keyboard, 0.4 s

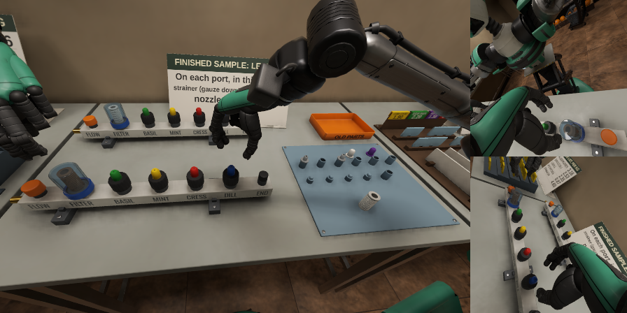R 11 232 269, 1 100 -1, -81 1 59, 42, tips 15 18 124, 24 75 125, 7 75 125, -10 40 66, -21 39 59. L -327 205 236, 1 100 0, -62 0 78, 51, tips 15 -14 124, 24 -80 125, 6 -80 125, -10 -40 66, -22 -39 60. Base. Head -19 36. Camera 408, 3 69 72, 100 -5 0

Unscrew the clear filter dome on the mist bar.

L> a3 f30 w6 e25
